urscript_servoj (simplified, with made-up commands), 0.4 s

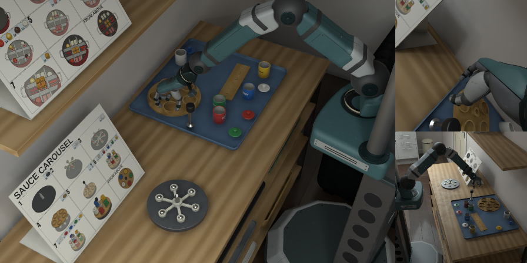R joints -24 46 93 3 0, 640 281 124, 0 0 -100, 91 41 0, 29, tips 16 16 124, 15 77 125, 6 43 74. Torso joints 666. Base. Camera -294 1330 1473, 42 -55 -73, -79 -61 0
servoj([-0.4272, 0.8084, 1.6265, 0.0594, 0.0033])
rq_move(178)
set_thumb([0.016, 0.016, 0.124])
set_index([0.015, 0.077, 0.125])
set_middle([0.006, 0.043, 0.074])
set_torso([0.666])
set_base([0.000, 0.000, 0.0000])

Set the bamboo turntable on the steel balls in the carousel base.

servoj([-0.2709, 0.8771, 1.5249, 0.0935, -0.0034])
rq_move(179)
set_base([0.000, 0.000, 0.0003])
